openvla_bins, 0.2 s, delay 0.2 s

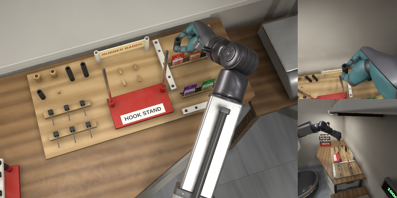R 85 -158 1074, -65 21 73, 12 -92 37, 0, tips 15 33 122, 16 62 122, 7 33 75, -8 30 68, -17 31 60. Camera 1324, 1 -37 -93

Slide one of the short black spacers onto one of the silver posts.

128 128 128 128 128 128 0 127 130 128 128 126 128 128 128 127 128 128 127 128 128 127
